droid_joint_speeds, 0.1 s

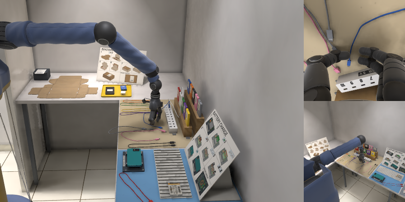R joints 58 106 -106 74 -45 19 85, 171 -1068 25, 0 0 -100, 94 -34 0, 20, tips 0 -22 158, 15 21 160, -15 20 160. Torso joints 847. Base. Camera -1654 -1014 1012, 91 -2 -42, -1 -100 3

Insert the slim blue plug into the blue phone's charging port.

[0.01, -0.07, -0.19, -0.22, 0.12, 0.17, 0.15, 0.89, 0.000, 0.014, -0.012, 0.000, -0.014, -0.012, 0.000, -0.023, -0.021, 0.000, 0.000, 0.000, 0.00]
